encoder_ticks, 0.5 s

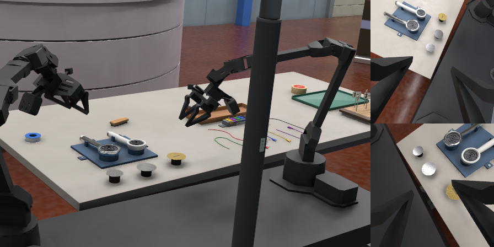R joints 53 -16 122 19 40 151, 252 -140 166, 17 58 -80, 95 -31 -2, 66. L joints 39 -32 119 25 63 140, 239 226 250, 14 -60 -79, -96 -27 3, 66. Camera -1165 890 760, 77 -55 -33, -56 -82 7
2656,1871,3438,2261,2499,3765,66,2494,1687,3402,2331,2765,3637,66

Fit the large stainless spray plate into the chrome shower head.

2673,2085,3339,2338,2476,3568,66,2494,1687,3402,2331,2765,3637,66
